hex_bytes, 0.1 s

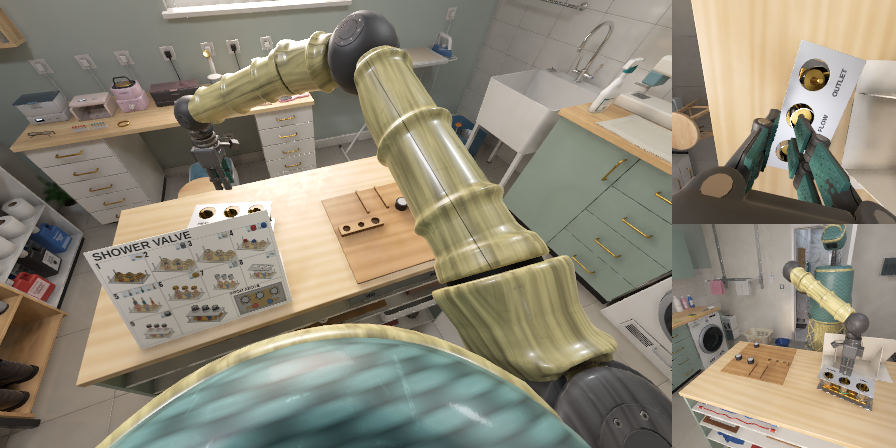R -369 555 642, 0 100 1, 6 1 -100, 22. Base. Head -16 50. Camera 1615, 0 77 64, 100 0 0

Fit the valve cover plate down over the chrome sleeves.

8548247918467458F1BC1800800800800800
